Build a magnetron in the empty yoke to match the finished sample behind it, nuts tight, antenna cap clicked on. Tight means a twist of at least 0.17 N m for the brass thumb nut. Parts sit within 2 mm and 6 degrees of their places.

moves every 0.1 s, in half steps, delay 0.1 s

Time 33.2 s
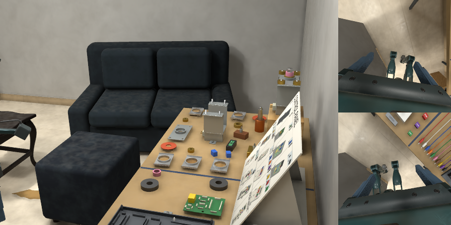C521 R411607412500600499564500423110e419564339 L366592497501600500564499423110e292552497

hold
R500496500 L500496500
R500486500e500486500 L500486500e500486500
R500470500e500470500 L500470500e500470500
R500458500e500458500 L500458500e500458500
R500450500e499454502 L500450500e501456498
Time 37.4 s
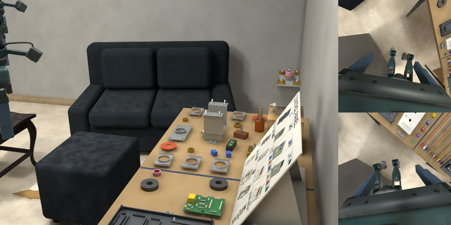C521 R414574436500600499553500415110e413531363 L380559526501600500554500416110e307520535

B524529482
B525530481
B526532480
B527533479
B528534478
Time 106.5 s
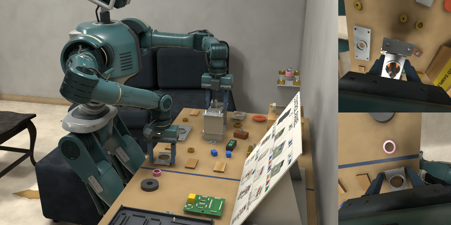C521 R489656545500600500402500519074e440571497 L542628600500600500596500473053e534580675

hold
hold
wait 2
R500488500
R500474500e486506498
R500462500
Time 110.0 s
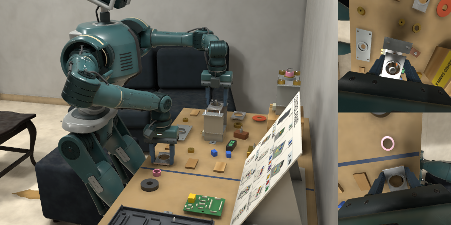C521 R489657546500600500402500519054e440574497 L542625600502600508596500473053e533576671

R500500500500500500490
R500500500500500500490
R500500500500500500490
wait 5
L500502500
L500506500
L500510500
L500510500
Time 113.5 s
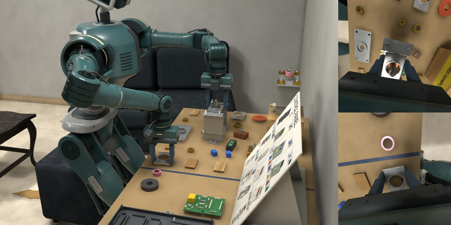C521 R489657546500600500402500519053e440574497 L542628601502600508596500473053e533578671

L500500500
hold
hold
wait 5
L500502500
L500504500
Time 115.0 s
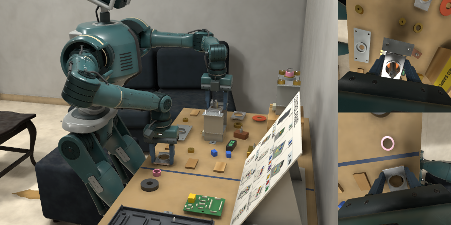C521 R489657546500600500402500519053e440574497 L542628601502600507596500473053e533578671

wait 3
L497506501
hold
L499504502
hold
L500504500502500501500
L500506500499500502500
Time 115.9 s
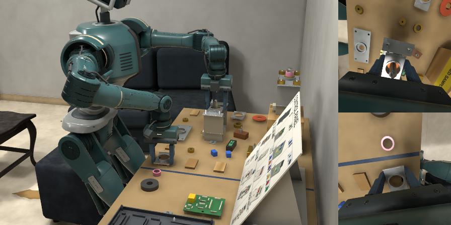C521 R489657546500600500402500519053e440574497 L542629601502600508596500473053e533578671

hold
L499506502
hold
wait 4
L499506502500500500500
hold
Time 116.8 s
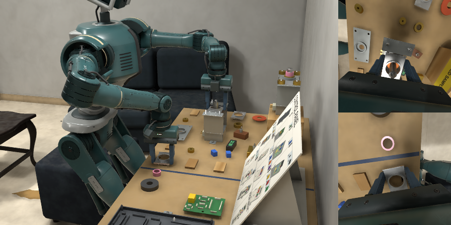C521 R489657546500600500402500519053e440574497 L542629601502600506596500473053e533579672

L499504502500500500500
hold
L500506500
hold
L500506500
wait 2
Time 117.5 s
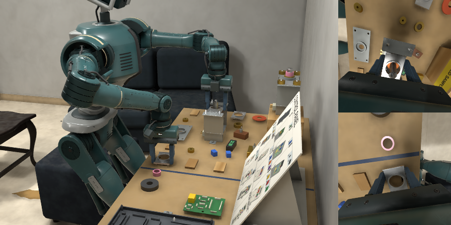C521 R489657546500600500402500519053e440574497 L542629601502600505596500473053e533579673

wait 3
L502506501
L504506501
L504504499
L503504499
L501504498
L499506497
L497504497
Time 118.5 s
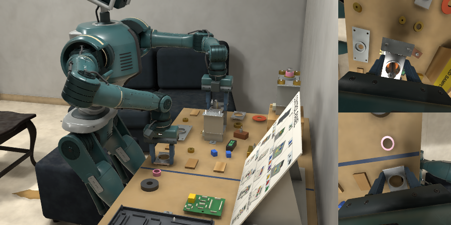C521 R489657546500600500402500519053e440574497 L542629600502600505596500473053e533579672

L494504498
L494504500
L495506503
L496506505
L498504506
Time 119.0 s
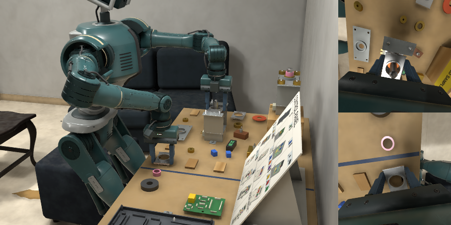C521 R489657546500600500402500519053e440574497 L541629600502600505596500474053e533579673

L500504506
L502504507
L505504506
L504504501
L503502499
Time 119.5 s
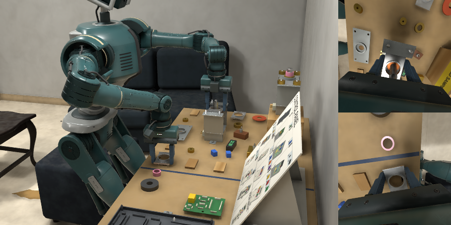C521 R489657546500600500402500519053e440574497 L542630601502600505596500473053e533579673

L502502501
L500504500
L500504500
L500506500
L500506500
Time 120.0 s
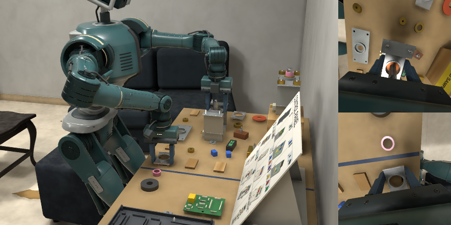C521 R489657546500600500402500519053e440574497 L542631601502600506596500473053e533580673

hold
L500504500
L500504500
L500506500
L500506500
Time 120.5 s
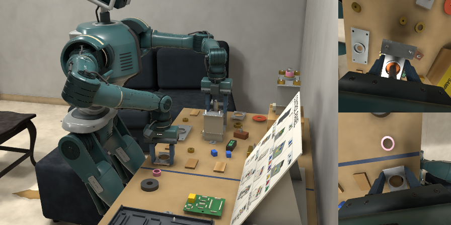C521 R489657546500600500402500519053e440574497 L542632601502600506596500473053e533581673

L500506500
L500504500
L500504500
L500504500
L500506500
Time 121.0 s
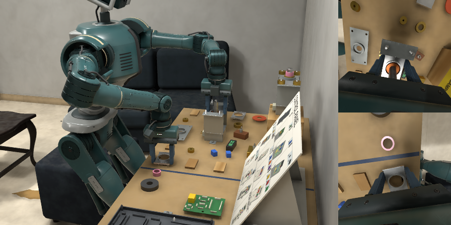C521 R489657546500600500402500519053e440574497 L542634601502600505596500473053e533581673

L500506500
L500504500
L500504500
L499506502
hold
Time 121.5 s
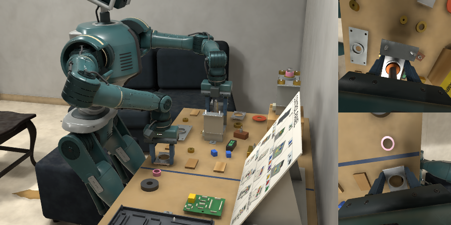C521 R489657546500600500402500519053e440574497 L542635601502600506596500473053e533582673

L500504500
L500504500
L500506500
L500504500
L500504500
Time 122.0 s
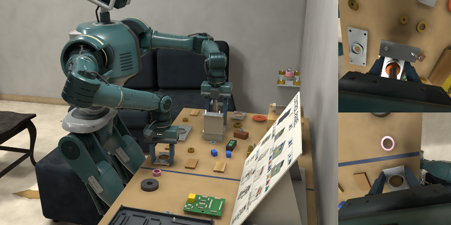C521 R489657546500600500402500519053e440574497 L542636601502600506596500473053e533582673

L500504500
L500504500
L500504500
L500506500
L500506500
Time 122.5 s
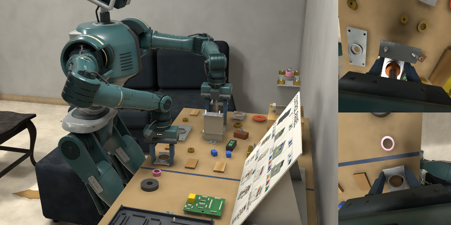C521 R489657546500600500402500519053e440574497 L542637601502600506596500473053e533583673

L500504500
L500504500
L500504500
L500506500
L500506500
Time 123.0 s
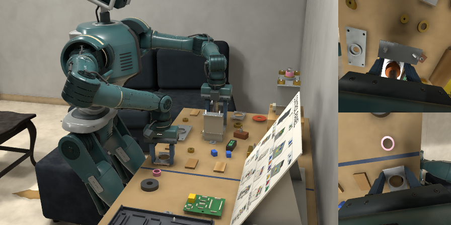C521 R489657546500600500402500519053e440574497 L542638601502600506596500473053e533583673

L500508500499500502500
hold
L500506500
hold
L499504502500500500500
hold
L500500500
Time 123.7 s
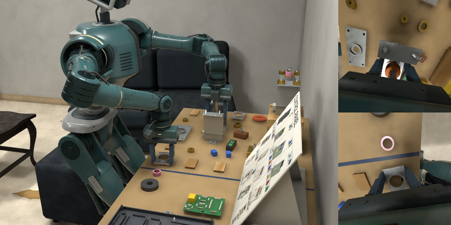C521 R489657546500600500402500519053e440574497 L542638601502600505596500473053e533583673

hold
hold
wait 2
L500500500500500500512
hold
hold
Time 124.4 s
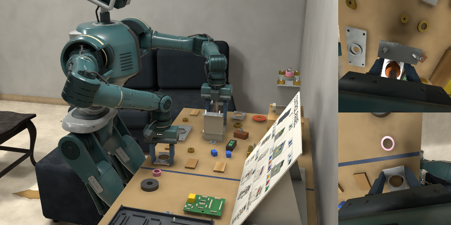C521 R489657546500600500402500519053e440574497 L542638601502600505596500473061e533583673

hold
R500496500 L500498500
R501478498 L500480500
R506456495 L500456500
R522428484500502500500 L502426501
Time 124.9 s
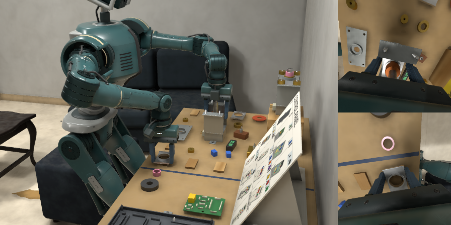C521 R490654546500600500402500519053e439573497 L542635601501600506596500473065e533581673

R541406469500506500500 L502406501
R558398455500506500500 L502414501
R566400449500506500500e506484500 L503436503e500458500
R569406448500508500500e523464507 L514468523e500472521
R561416452499508502500 L529494549500502500505
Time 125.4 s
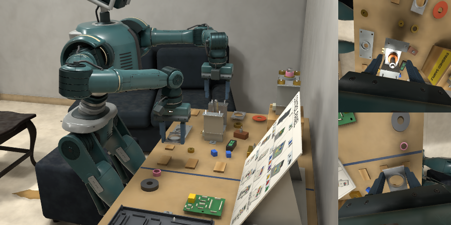C521 R503630536501600500403500524053e440566497 L543615602502600505596500473065e534570674

R549432463 L544518574497504501500
R532456477500502500500 L555530593497504501505
R516482488 L559540600497502503500
R506494495 L560542603497504501500
L557546600497504501500
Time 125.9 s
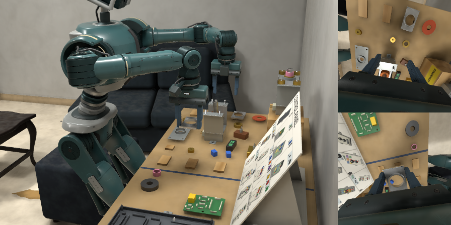C521 R512617529500600500404500527053e443562499 L556622624500600503596500471072e533575696

L553548592497504501504
L548552582
L542556572498502499500
L535562561497502501500
L525562546
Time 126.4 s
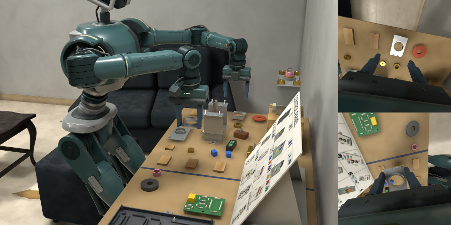C521 R512617529500600500404500527053e443562499 L569636647500600500595500468076e529582711

L514556528
L507546511
L503526503
L500508500
hold
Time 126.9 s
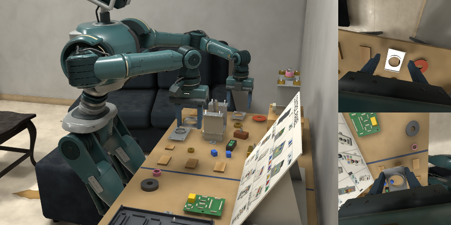C521 R512617529500600500404500527053e443562499 L572647652500600500595500468076e528586712

hold
L500500500
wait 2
L504518499500502500500
L509536499500502500491
L507544498500502500500
L503536499
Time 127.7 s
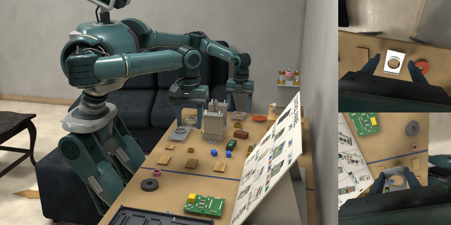C521 R512617529500600500404500527053e443562499 L573651652500600500594500467075e528588711

L500522500
hold
hold
L500500500500500500460
L500500500500500500460
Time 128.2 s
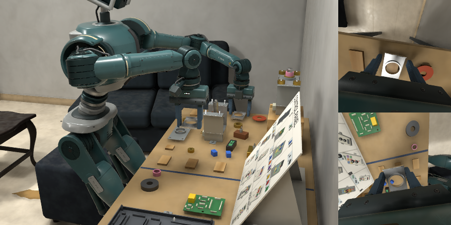C521 R512617529500600500404500527053e443562499 L573656651500600500594500466067e528590711

L500500500500500500460
L500500500500500500460
L500500500500500500490
L500500500500500500490
L500500500500500500490
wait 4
L500480500
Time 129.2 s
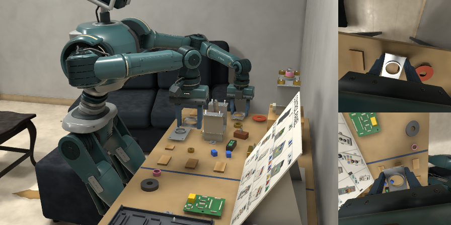C521 R512617529500600500404500527053e443562499 L573656651500600500594500466053e528590711

L500456500
L495426490
L488406477500498500500
L476398457
L462404440500498500500
